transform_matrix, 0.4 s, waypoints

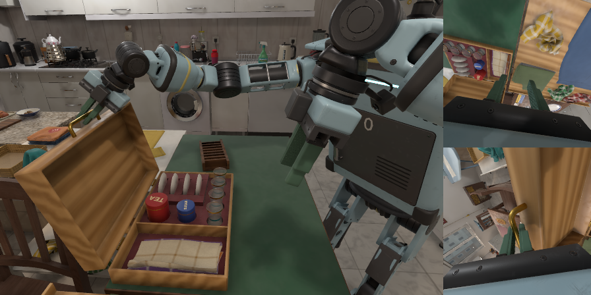R 771 -391 1152, 69 -21 -69, -60 38 -71, 10. L 488 103 1178, 25 -17 -95, 54 84 -1, 45. Base. Camera 736 342 1386, -41 -79 -46, -88 47 -1
right matrix: -0.411 -0.595 0.690 0.771 -0.900 0.383 -0.206 -0.391 -0.142 -0.706 -0.693 1.152; gripper: 0.010
left matrix: -0.804 0.538 0.254 0.488 0.510 0.843 -0.173 0.103 -0.307 -0.009 -0.952 1.178; gripper: 0.045
base: 0.000 0.000 0.000

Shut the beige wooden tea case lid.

right matrix: -0.415 -0.590 0.693 0.728 -0.901 0.370 -0.225 -0.365 -0.124 -0.718 -0.685 1.169; gripper: 0.007
left matrix: -0.804 0.538 0.254 0.487 0.509 0.843 -0.172 0.103 -0.307 -0.009 -0.952 1.178
